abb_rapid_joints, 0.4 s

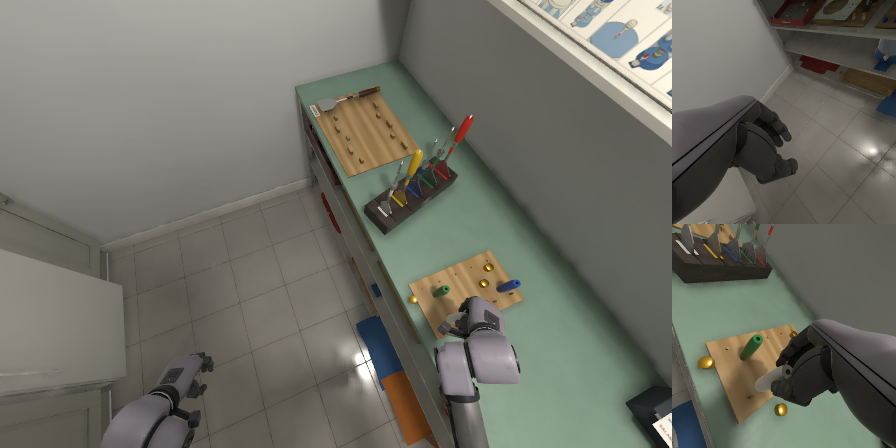R joints -34 1 135 -25 -73 44, 264 -341 138, 0 -1 -100, 75 -67 0, 19, tips 15 29 124, 22 63 125, 5 62 125, -11 40 58, -27 37 54. L joints -50 28 132 10 -55 20, 195 338 73, -21 0 -98, -98 4 21, 26, tips 15 -26 124, 22 -68 126, 5 -68 126, -11 -40 66, -27 -38 59. Torso joints 619. Base. Camera 221 -6 851, 44 -5 -90, -11 -99 0
T_ROB_R: MoveAbsJ [-34.0,0.9,134.7,-24.7,-73.4,43.6], vmax, fine, tool0;
T_ROB_R: g_MoveTo 18.6;
T_ROB_R: Set_thumb [15.2,29.1,124.0];
T_ROB_R: Set_index [21.9,62.9,124.9];
T_ROB_R: Set_middle [5.0,62.5,125.3];
T_ROB_R: Set_ring [-11.5,40.1,58.5];
T_ROB_R: Set_little [-27.1,37.2,54.1];
T_ROB_L: MoveAbsJ [-49.9,28.4,132.0,10.4,-55.3,20.1], vmax, fine, tool0;
T_ROB_L: g_MoveTo 26.5;
T_ROB_L: Set_thumb [14.6,-26.2,124.1];
T_ROB_L: Set_index [22.3,-67.6,125.6];
T_ROB_L: Set_middle [5.0,-67.7,125.6];
T_ROB_L: Set_ring [-11.3,-39.8,65.6];
T_ROB_L: Set_little [-27.1,-37.8,59.2];
Set_torso [619.1];
Set_base [0.0,0.0,0.0];

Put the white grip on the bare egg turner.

T_ROB_R: MoveAbsJ [-27.9,29.4,132.9,-3.8,-75.8,46.7], vmax, fine, tool0;
T_ROB_R: g_MoveTo 3.4;
T_ROB_R: Set_thumb [16.2,41.9,120.6];
T_ROB_R: Set_index [21.9,56.9,122.9];
T_ROB_R: Set_middle [5.0,55.3,122.1];
T_ROB_R: Set_ring [-11.4,41.0,56.9];
T_ROB_R: Set_little [-27.2,39.0,51.0];
T_ROB_L: MoveAbsJ [-49.8,28.2,132.0,10.4,-55.4,19.9], vmax, fine, tool0;
T_ROB_L: g_MoveTo 26.7;
T_ROB_L: Set_thumb [14.6,-26.1,124.1];
T_ROB_L: Set_index [22.5,-67.6,125.6];
T_ROB_L: Set_middle [5.0,-67.8,125.6];
T_ROB_L: Set_ring [-11.5,-39.9,65.2];
T_ROB_L: Set_little [-27.4,-37.9,58.6];
Set_base [0.2,0.0,0.0];
